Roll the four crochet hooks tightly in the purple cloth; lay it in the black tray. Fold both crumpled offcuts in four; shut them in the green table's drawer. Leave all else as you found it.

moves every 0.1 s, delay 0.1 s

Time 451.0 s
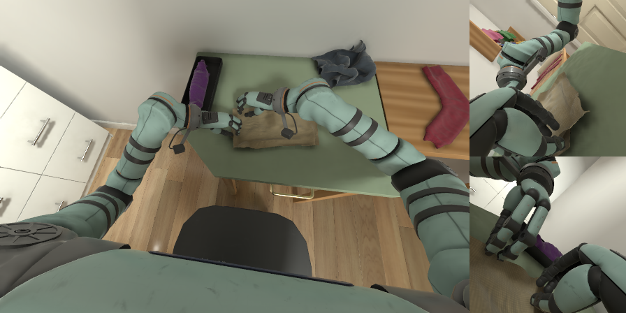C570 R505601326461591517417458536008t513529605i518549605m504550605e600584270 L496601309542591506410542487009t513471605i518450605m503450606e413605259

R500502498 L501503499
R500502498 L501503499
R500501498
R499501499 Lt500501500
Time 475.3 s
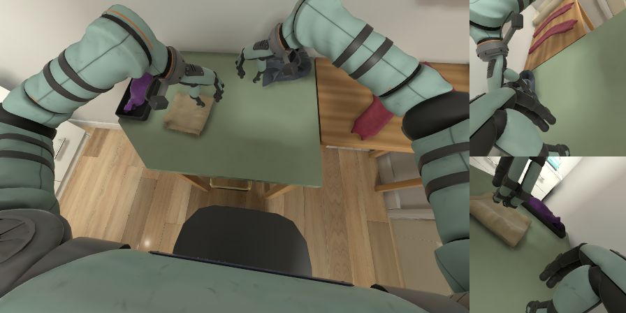C571 R509587348488599503410488541028t513519604i518560605m504560605e589558290 L481581323501600503412502452029t513481604i517440605m503440605e394559289

R517504510499511498500 L494496514503483496500e498507496
R517505509499511498500 L494495514503484495500
R516505509499510498500 L494495514504484496500
R516504510499510498500 L494496514504483496500
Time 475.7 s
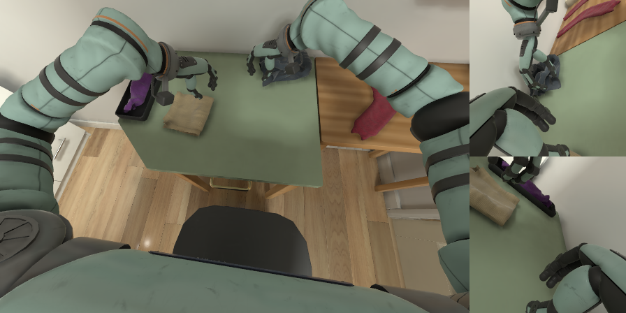C571 R516590353492600504417491556028t513519604i518560605m504560605e592557289 L478579330507599508427510432029t513481604i517440605m503440605e392560287

R516504510500511497500 L494496514503483496500
R515504509500510497500 L494495513503485496500
R510502505500506499500 L496496508502491498500
hold
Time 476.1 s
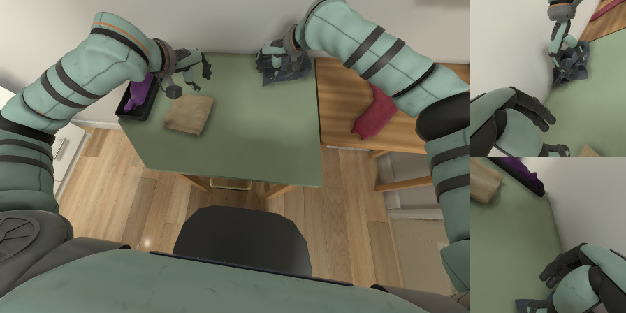C571 R523592357496600504426495567028t513519604i518560605m504560605e593556289 L475578336510598514446517418029t513481604i517440605m503440605e392561286

hold
hold
hold
R500503500500500499500t500503500i500497500m500497500
R501508502t500502500i500499500m500499500
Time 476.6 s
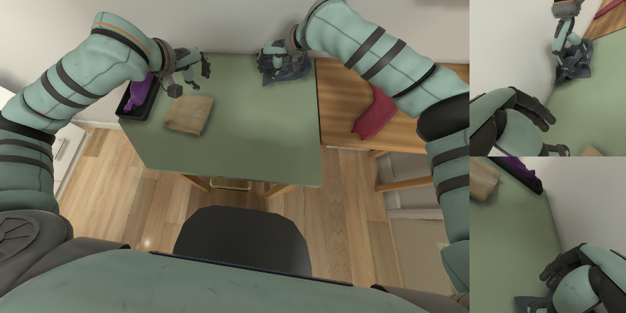C571 R523593358496600504426495568028t513519604i518560605m504560605e594556289 L475578336509598515446517417029t513481604i517440605m503440605e392561287

R502509502t500506499i500496499m500498499
R502509502499501500500t500503500i500497500m500497500
R502509502t500503500i500498500m500499500
R501509502500500499500t500500501
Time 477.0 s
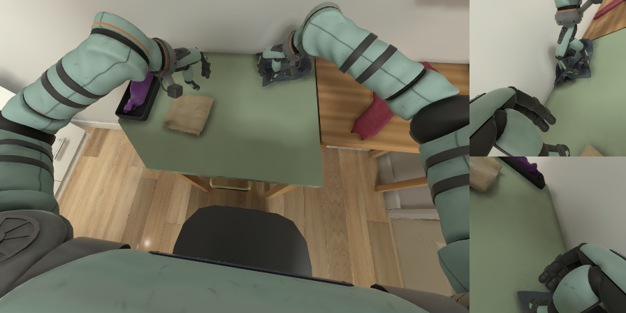C571 R523597359497600503427496568020t513524604i517556605m504557605e592558289 L475578336509598515446517417029t513481604i517440605m503440605e392561287

R501508501t500501500i500499500m500499500
R501506500500500500500t500506498i500496499m500497499
R502505500t500499500i500499500m500498500
R501504500t500498500
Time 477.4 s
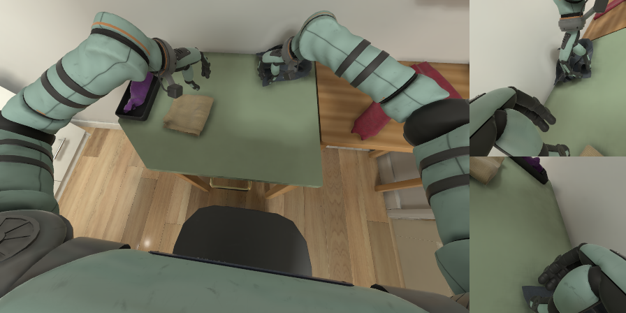C571 R524601360498600502427497568015t513526604i517554605m504555605e591560289 L475578336509598515446517417029t513481604i517440605m503440605e392561287

R501505500t500497501i500502501
R501505499
R501502499
hold
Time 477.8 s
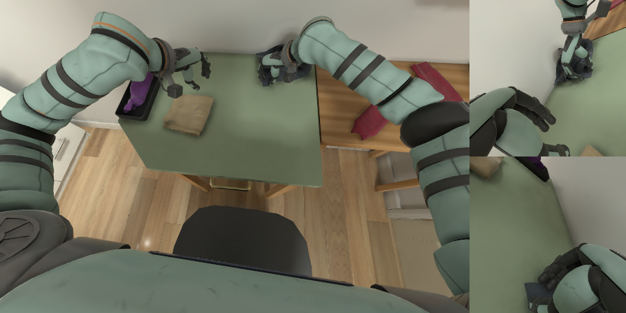C571 R524603360498600503427496568019t513524604i517555606m504555605e591561289 L475578336509598515446517417029t513481604i517440605m503440605e392561287

hold
R500501499t500502500i500496500m500498500
Rt500505500i500494500m500496500
Ri500494500m500496500
Ri500494499m500495500
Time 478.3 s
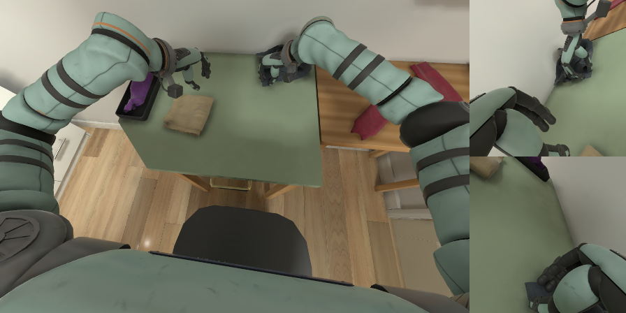C570 R524604361498600503427497568013t512526604i517551606m504553605e590562289 L475578336509598515446517417029t513481604i517440605m503440605e392561287

Rt500504500i500494499m500495500
Rt500504500i500494500m500495500
Rt500504500m500495500
Rt500505500i500495500m500495500
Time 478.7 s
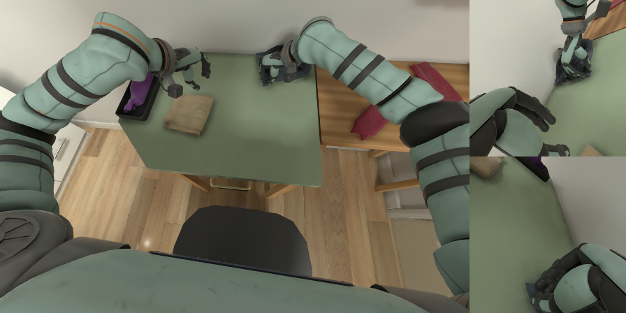C570 R524604361498600503427497568003t512530604i518545606m504547605e590561289 L475578336509598515446517417029t513481604i517440605m503440605e392561287

Rt500505500i500494499m500495500
Rt500505500m500495500
Rt500501499i500495498m500494499
R501502499t501506498m500498499
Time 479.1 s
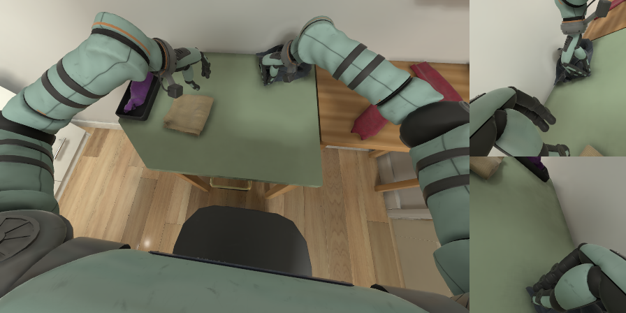C570 R524603361498600503427497568000t512532605i518540605m504542606e590561289 L475578336509598515446517417029t513481604i517440605m503440605e392561287

Rt501512496i499495498m500497498
Rt502516495i499493497m500496498
Rt502516495m500496498
hold
hold
Rt503515495
hold
Rm501495498
Ri498493497
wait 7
R500499498
R500496497
